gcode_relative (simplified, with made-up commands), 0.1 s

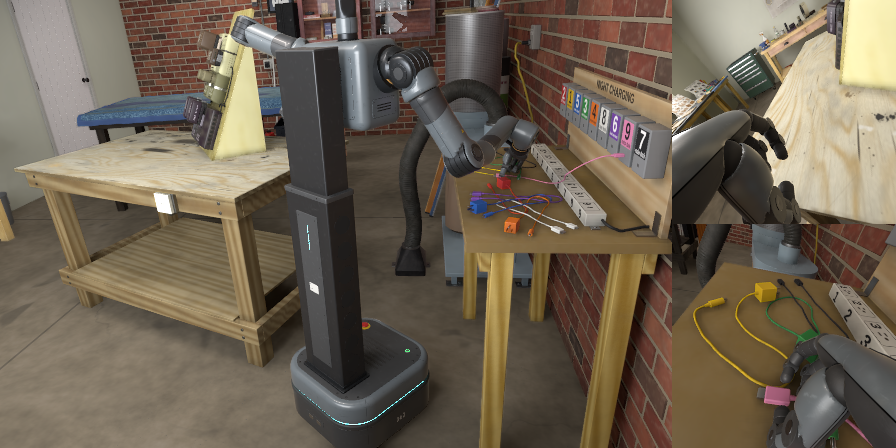R 556 -230 867, -18 34 -92, 95 30 -8, 15, tips 17 25 107, 26 68 109, 6 43 75, -13 40 67. L 182 523 1061, -5 17 -98, 81 -56 -14, 14, tips 17 -25 108, 26 -67 109, 6 -44 75, -13 -40 66. Base. Camera -971 -1144 1438, 58 72 -39, 76 -65 -8

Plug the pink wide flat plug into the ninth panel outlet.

T1 G91 G1 X0.0 Y0.0 Z0.0 A0.0 B0.0 C0.0 S14.3
T2 G91 G1 X0.0 Y0.0 Z0.0 A0.0 B0.0 C0.0 S13.4
